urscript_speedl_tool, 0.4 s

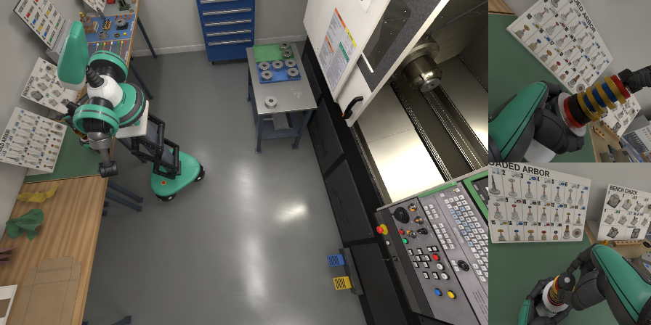R -1201 1154 821, -14 94 -31, -90 1 44, 19, tips 16 23 125, 15 70 125, 7 45 63, -10 43 56, -22 42 51. L -1205 1275 831, -43 3 90, 90 -9 43, 64, tips 14 -10 124, 21 -88 125, 4 -89 125, -12 -93 122, -28 -91 109. Base. Camera 1361, -2 90 43, 100 2 0

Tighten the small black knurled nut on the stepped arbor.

speedl(in_tool([-0.001, 0.003, -0.003, 0.47, 0.01, -1.25]), a=5) # right
rq_move(186) # right
set_thumb([-0.001, -0.016, -0.002]) # right
set_index([-0.001, 0.010, 0.000]) # right
set_middle([0.000, -0.001, 0.013]) # right
set_ring([0.001, -0.006, 0.007]) # right
set_little([0.002, -0.008, 0.008]) # right
speedl(in_tool([0.000, 0.000, 0.000, 0.00, 0.00, 0.00]), a=5) # left
rq_move(124) # left
set_thumb([0.000, 0.000, 0.000]) # left
set_index([0.000, 0.000, 0.000]) # left
set_middle([0.000, 0.000, 0.000]) # left
set_ring([0.000, 0.000, 0.000]) # left
set_little([0.000, 0.000, 0.000]) # left
set_base([0.000, 0.000, 0.000])
